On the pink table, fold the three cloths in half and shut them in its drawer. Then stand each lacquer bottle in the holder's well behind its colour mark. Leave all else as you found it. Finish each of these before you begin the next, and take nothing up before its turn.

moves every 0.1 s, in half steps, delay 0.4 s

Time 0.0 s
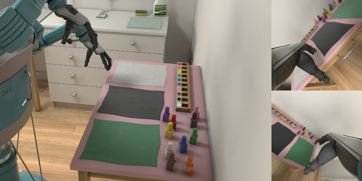C530 R453608511500600500596500472096t515488623i521606624m504606625e420574446 L457677608500600500404500528096t515512623i521394624m504394625e371661629

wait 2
R497504506504500502500
R497510514510500505500
R494516522517498510500e507510495
R489522531525498514500e507512491
R484524541532500519500e509516489
R480524548540502524500e513524487
R473522556546504528500e513526485
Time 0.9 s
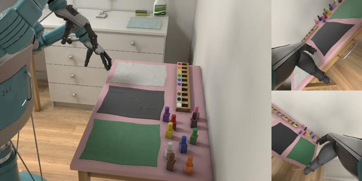C530 R453609513497600505596504472096t515488623i521606624m504606625e421575446 L457677608500600500404500528096t515512623i521394624m504394625e371661629

R466518561553506535500e516532483
R462508567558510543500e518538484
R458496570562514552500e518544480
R458482570565518558500e518548480
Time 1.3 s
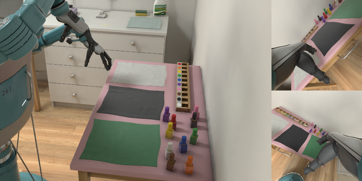C530 R448614523483594530594525476096t515488623i521606624m504606625e423578444 L457678608500600500404500528096t515512623i521394624m504394625e371661629

R460464565568522566500e516550477
R469448557569526577500e514556473
R482432549569530584500e514560477
R501420534570532595500e512564477
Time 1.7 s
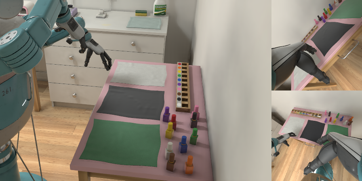C530 R439614539460563567577562487096t515488623i521606624m504606625e426586441 L457677608500600500404500528096t515512623i521394624m504394625e371661629

R522414518569532603500e510566479
R548414498567534608500e506570476
R574420479566534612500e504570480
R594426458568532613500
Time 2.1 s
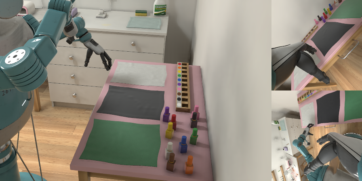C530 R433599552459497591531594516096t515488623i521606624m504606625e429597437 L457678608500600500404500528096t515512623i521394624m504394625e371661628

R612440440568532611500
R624460421569530609500
R631490407569530607500
R630520395569530605500
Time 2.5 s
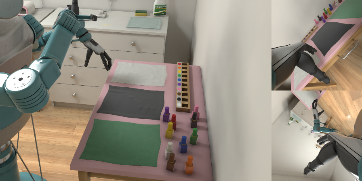C530 R447579550510439579468573560096t515488623i521606624m504606625e431610432 L457677608500600500404500528096t515512623i521394624m504394625e371661629

R622550391569530603500e485560485
R613578388567530600500e483556484
R594602388568530596500e481556486
R576620392564532590500e479554488
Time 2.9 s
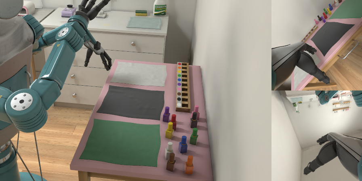C530 R476573531574444538454500589096t515488623i521606624m504606625e429624428 L457677608500600500404500528096t515512623i521394624m504394625e371661629

R555632399561534586500e479550490
R534638409557536581500e479548492
R515640417552536575500e479544492
R499636426546536568500e478540494
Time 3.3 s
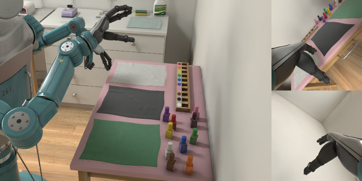C530 R499594506600500504497438578096t515488623i521606624m504606625e426636425 L457677608500600500404500528096t515512623i521394624m504394625e371661629

R484628434540536564500e478536494
R473616443535536557500e480530496
R466604451528534551500e482528496
R464592459522530544500e484524497
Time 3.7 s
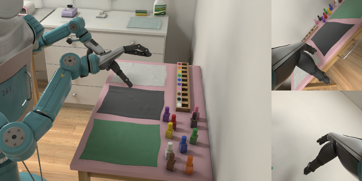C530 R505621489586551492548426547096t515488623i521606624m504606625e421646423 L457677608500600500404500528096t515512623i521394624m504394625e371661629

R463578467519526538500e486520497
R464562473515522531500e488516499
R470548479512520527500e490512499
R475538486508514521500
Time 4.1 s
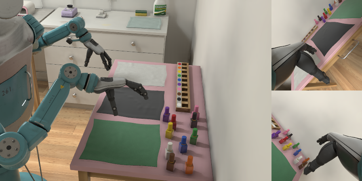C530 R497650475551586493586449509096t515488623i521606624m504606625e417653421 L457678608500600500404500528096t515512623i521394624m504394625e371661629

R483524490505510514500
R491514493
R498504498
hold
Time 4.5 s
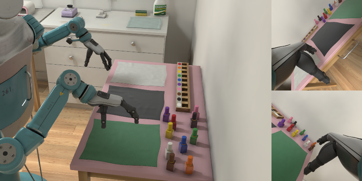C530 R489663470530595496595470490096t515488623i521606624m504606625e413657420 L457677608500600500404500528096t515512623i521394624m504394625e371661629

hold
hold
R502502500500500502500t500504501i500497501m500496500 L516500495t500497501i500503501m500504500
R506504501t500509501i500491501m500490500 L533500489t500491501i500509501m500509500
R510506499500500502500t500510501i500489501m500488500 L543500486500498500500t500488501i500511501m500512500
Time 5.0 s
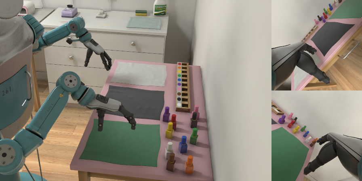C530 R487666469526597497596474487096t515488623i521606624m504606625e413658421 L457677608500600500404500528096t515512623i521394624m504394625e371661629

R510506499500500502500t500513500i500488500m500488500 L546500484t500489500i500512500m500512500
R508508499502500502500t500512500i500489500m500488500 L548500478500498500500t500489500i500511500m500512500
R510508499502500504500t500512500i500489500m500488500 L552502477t500488500i500511500m500512500
R510510499t500513500i500489500m500488500 L554500475500498498500t500487500i500511500m500512500
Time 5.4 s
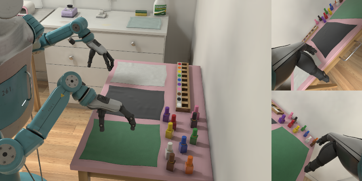C530 R488666469525597497596475487090t515494624i521599626m504600625e413658421 L462678607500600500404500528090t515506625i521401626m504400625e375660630

R512508499500500504500t500501500i500498500m500497500 L555500473t500499500i500502500m500503500
R512510499500500504500t500510499i500495499m500498499 L555500469500498500500t500490499i500506499m500503499
R514510499500500504500t499500500i500498500m500498500 L557502465500498500500t500499500i500502500m500502500
R514510499502500504500t500504500i500495500m500495500 L558502463500498498500t500496500i500505500m500505500
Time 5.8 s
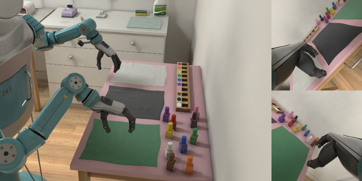C530 R490668469522597497597477487061t515509624i521584626m504584625e414658422 L472678602499600500404500527061t515491625i521416626m504416625e386657634

R512510499502500504500t500500501i500499500m500499500 L556500461498498498500t500494500i500505500m500502500
R512510497502500504500t501516498i500490499m500496499 L554500461498498498500t501478496i500514498m500506499
R514512499500500504500t500501500i500498500m500498500 L552502458500498500500t500498500i500502500m500501500
R516512499500500504500t501509499i500494500m500496500 L548502458500496500500t500506501i500496501
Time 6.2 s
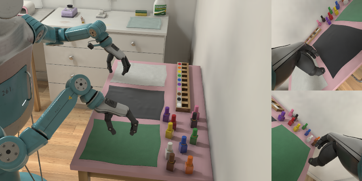C530 R493670469519598497597480487049t515515624i521579625m504580625e415657423 L484678595499600500403499525049t515485624i521421625m504420625e400651637

R514510499500500504500t500494501i500503501m500500501 L544500458498496498500i500493501
R514510497502500504500t500495500i500503500 L541500449498496498500
R514512497502500504500 L540502437
R516512497502500504500 L539502427500498500500
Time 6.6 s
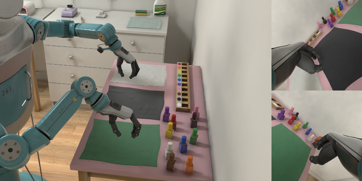C530 R496673468516599498598484487038t515522624i521573625m504576625e416657424 L495678587499600501403499523033t516474623i521429625m504425625e415641639

R514512499502500504500 L535502423500496500500
R514512499500500504500 L529502420
R514512499500500504500 L527502420500496498500
R516512499502500504500 L523502422500496498500
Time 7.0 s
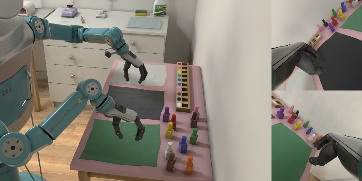C530 R499675468513599498598487487043t515518624i521576625m504576625e417656426 L504679575499600500402499521044t515483625i521424625m504424625e427645631

R514510497502500504500 L519502423
R514510499500500504500 L517502427500498498500
R514510499500500504500 L514504431
R514512499502500504500 L512506435498498500500
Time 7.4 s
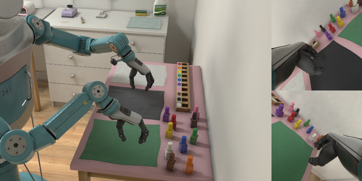C530 R502678468509600499599491487044t515517624i521576625m504576626e418655428 L511679559500600500402499518044t515483625i521424625m504424625e440655616

R512510499502500504500 L510506437498498500500
R512510499500500504500 L508508438500498500500
R512508499500500504500 L506510438500498500500
R512508499 L503510442
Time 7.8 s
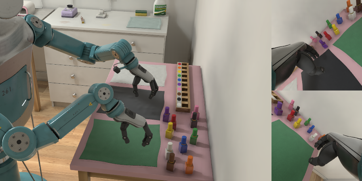C530 R505680468506600499599494487044t515517624i521576625m504576626e420654430 L514680543500600500401500516044t515483625i521424625m504424625e447658602

R510508499502500502500 L501510446
R510508499 L500508450500498498500
R510508499500500502500 L500508452
R508506499500500504500 L500510456
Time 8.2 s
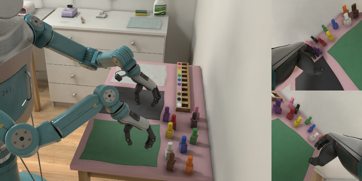C530 R507682468503600499599497487044t515517624i521576625m504576626e422653432 L516682530499600500401499515044t515483625i521424625m504424625e452660591

R506506499 L499508462
L498504476
R502502500 L499502490
hold
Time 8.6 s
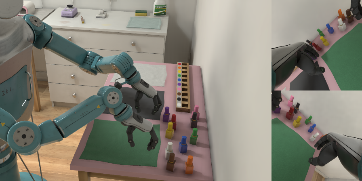C530 R509684467501600500599499487044t515517624i521576625m504576626e423652434 L516684519500600500401500514044t515483625i521424625m504424625e454661581

hold
R506508499 L504508500
R510516495 L512518499
R515524493 L516526497
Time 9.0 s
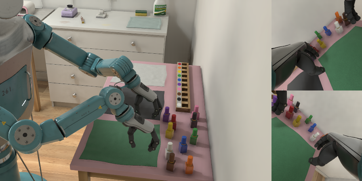C530 R510685467500600500599500487044t515517624i521576625m504576626e423651435 L516684515500600500401500514044t515483625i521424625m504424625e454661577

R519528494 L518528498
R519530494500500498500 L520530498
R519528494 L520530500
R517526493 L516526499500498498500
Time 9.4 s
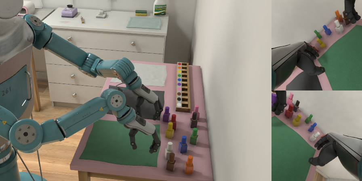C530 R511687467500600500599500487044t515517624i521576625m504576626e424651436 L517687515500600500401500514044t515483625i521424625m504424625e454661577

R514522495 L514520499
R508518499 L508518499
R502514500500502498500 L502514498
R500506500 L500506500
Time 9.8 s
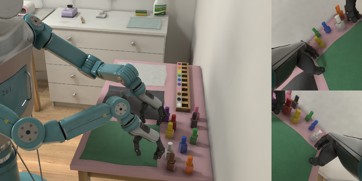C530 R515693465500600500599500487044t515517624i521576625m504576626e424652438 L521693515500600500401500514044t515483625i521424625m504424625e453662575

R500496498 L500496500
R500492498 L500492500
R500494500 L500492500
R500496500 Le505494507
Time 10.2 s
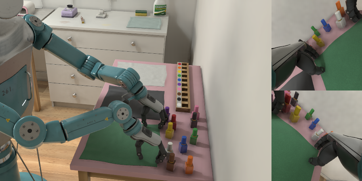C530 R517696465501600500599499486044t515517624i521576625m504576626e425652440 L523697514501600500401501513044t515483625i521424625m504424625e453663574

hold
hold
hold
R500506502498498500500 L500506500498502500500
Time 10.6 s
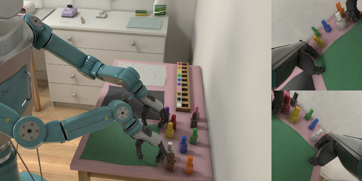C530 R517695465501600500599499486044t515517624i521576625m504576626e425652440 L523695514501600500401501513044t515483625i521424625m504424625e453663574

R500512502 L500512500
R498514502e498500498 L500514502
R498510500 L502510500500500498500
R500506498 L500506500
R502506500 L500506500
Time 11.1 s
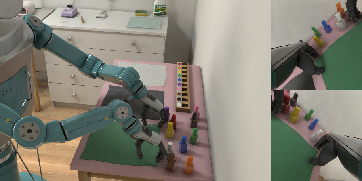C530 R517695465501600500599499486044t515517624i521576625m504576626e425652440 L523696514501600500401501513044t515483625i521424625m504424625e454662575

L500508500t500499499
R500504500
hold
Rt500501500 Lt500498500
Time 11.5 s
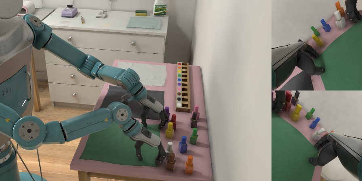C530 R517698465501600499599499487044t515517624i521576625m504576626e425652440 L523697514502600499401502514045t515484625i521424625m504424625e453663575

Rt500503500i500498500m500497500 Lt500497500i500503500m500502500
Rt500505500i500495500m500495500 Lt500495500i500505500m500505500
Rm500495500 Li500505500
Ri500495500m500495500 Li500505500m500505500
Rt501505500i500496500m500495500 Lt500500501i500506500m500505500
Ri500496500m500495500 Li500506500
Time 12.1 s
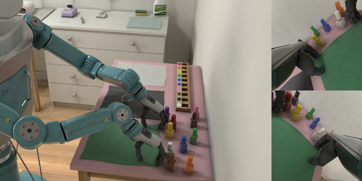C530 R517698465501600499599499487044t515517624i521576625m504576625e425652440 L523697514502600499401502514045t515484624i521424625m504424625e453663575

Rt501505500i500495500m500494500 Li500506500m500505500
Rt501501500m500494500 Li500506500m500505500
Ri500495500m500494500 Li500506499m500505500
Ri500495500m500494500 Li500506499m500505500
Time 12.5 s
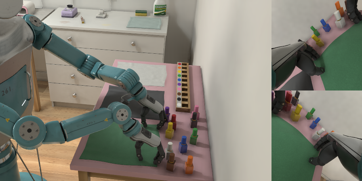C530 R517698465501600499599499487037t514518624i521570625m504569626e425652440 L523697514502600499401502514038t515483624i521431626m504430625e453663575

Ri500495500m500494500 Li500506500m500505500
Ri500495500m500494499 Lm500505500
Ri500495500m500493499 Li500504500m500505500
Rt500501500i500495500m500493499 Li500506499m500505500
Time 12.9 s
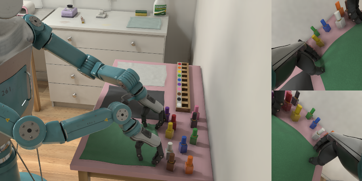C530 R517698465501600499599499487031t515518625i521565625m504563626e425652440 L523697514502600499401502514032t515484625i521438626m504436625e453663575

Ri500494500m500495500 Li500506499m500505500
Ri500494500m500495500 Li500505500m500505500
Ri500494500m500495500 Li500504500m500505500
Ri500493499m500494500 Li500505500m500505500
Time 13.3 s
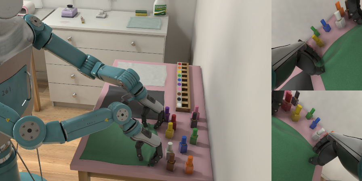C530 R517698465501600499599498487025t515518625i521559626m504556626e425652440 L523697514502600499401502514026t515484625i521443626m504442625e453663575

Rt501511499i500494498m500497499 Lm500506500
Rt502528494i498485494m501493496 Lt501485498i499505498m500503498
Rt504541486i497479489m501489493 Lt503468492i498514493m501509495
Rt504539483i498480488m501488493 Lt504457484i497521488m501513492
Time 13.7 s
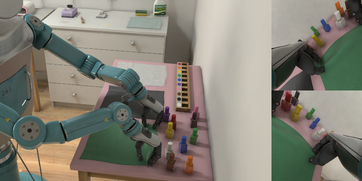C530 R517697465502600499599498487019t515518625i521553626m504550626e425652440 L523697514502600499401502514021t515484625i521449626m504448626e453663575

Rt505537483i499479487 Lt504462483i497520487m501512493
Rt505537483
Rt505538482i497479487 Lt504463483m501510495
Lt504462483
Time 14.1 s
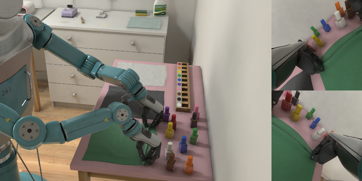C530 R517698465501600499599499487000t515529624i519543623m505543623e425652440 L523697514502600499401502514003t515473624i520458623m505453624e453663575

Rt505536483
Lt504461483
Rt505536483
Lt504462482
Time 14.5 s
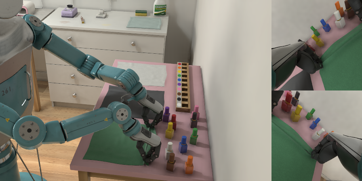C530 R517697465502600499599498487000t514532623i520540622m505542622e425652440 L523697514502600499401502514000t516470623i521457623m504457622e453663575

Lt504462482
Rt506536482
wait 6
R500502498 L500500502
R496494498 L498492502
R494486497 L494484501
R492478499 L492478501
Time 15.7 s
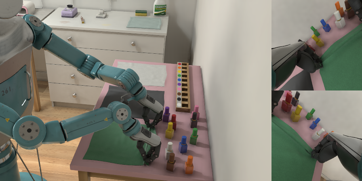C530 R517697465501600500599499487000t514534623i520541622m504542623e425652440 L523697514502600499401502514000t516469624i521456624m504457623e453663575

R492474501 L492476501
R492476501 L494476501
R494480501 L494478501
R494484501 L494482499
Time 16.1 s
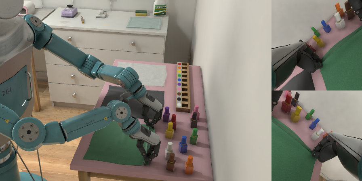C530 R516695465501600499599499487000t513538622i520542622m505541622e424652439 L522695515502600499401502514000t516469624i521455624m504458623e453663576

R496490500
Ri498483489m500497496 L498498500
hold
Rm500496496
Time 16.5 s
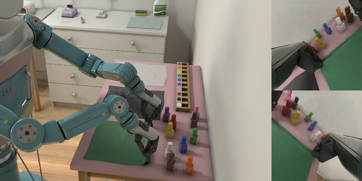C530 R514690465502600499599498487000t513538622i521542623m505541622e424652437 L520690515502600499401502514000t516469624i521455624m504458623e454662577

Rt505531484i498482489m499496497
Rt504523488i499487492m498498498
Rt503515492i499492495m498501500
R494496501500500496500t502507496i501497498m498503501 L492496501500500498500
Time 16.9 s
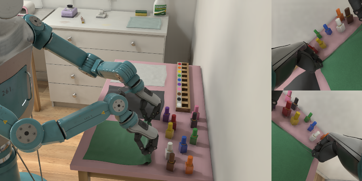C530 R514689465501600499599499487000t514539622i520544623m506543622e424651436 L520689515502600499401502514000t516469624i521455624m504458623e454661577

R484490503499500494500t501498500i502501501m499505503 L484488503499500494500
R478486504499500492500t501493501i502505502m499506503 L478484502499500492500
R474484504499500492500 L476484504499500490500
R472484503499500490500t501501499i500499499m501500500 L472484503499500490500
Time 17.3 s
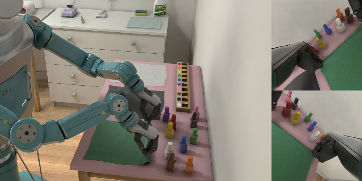C530 R514689465502600499599498487000t513540621i520546623m504545622e424651436 L520689515502600499401502514000t516469624i521455624m504458623e454661577

R469484505499498488500t500498502i500503501m501501501 L469482505499500490500
R467484505499500488500 L467482505499500488500
R463484505499500488500t500498502i500503501e478514472 L463482505499500486500
R461482505497500486500t501502501i499500500 L459482506497500484500
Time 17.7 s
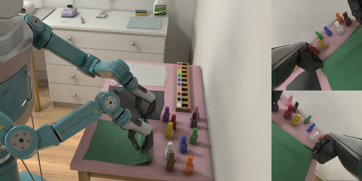C530 R509686466508600498599492487002t514534622i522550625m503551625e421655432 L515686516509600498401509514000t516468624i521455624m504458623e452663580

R459482504498500482500t501503501 L459482506498500482500
R457484506498500480500t501504500 L455484506498500482500
R455486506496500480500t500504500i500499500m500499500 L455486506498500480500e482510524
R455490506496500480500t500505500 L453490506498500478500e480512524
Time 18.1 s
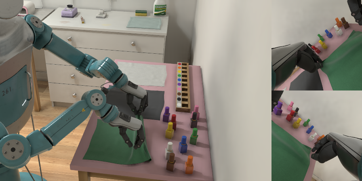C530 R503683467517599498598483487004t514533624i522552626m504551626e416659427 L509682516517599497402517514000t516468624i521455624m504458623e449666584

R453496506498500480500t500504500 L453496506498500478500e476516524
R453506506498500478500t500504500 L453504506496500478500e470518521
R453512506496500478500t501510497i499492497m501496498 L455512506496498478500e466520523
R455518506496500478500t503524489i498482492m501492495 L453518506498498478500
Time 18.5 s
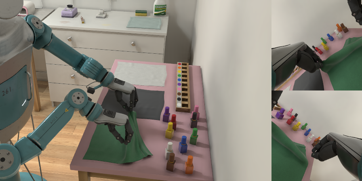C530 R494678468533594495593467488000t515538624i521551626m504551626e409663422 L499678518533594495407533513000t516468624i521455624m504458623e445669589

R457522506496500478500t504527486i497480490m501491494 L455522506498500478500
R457524506498500478500t503519491i499486493m500494496 L457524506498500478500
R459524506498500480500t502510496i500491497m500498499 L459524506498500480500
R463524505498500482500t501501499i501497499m499500500 L461524505498500480500
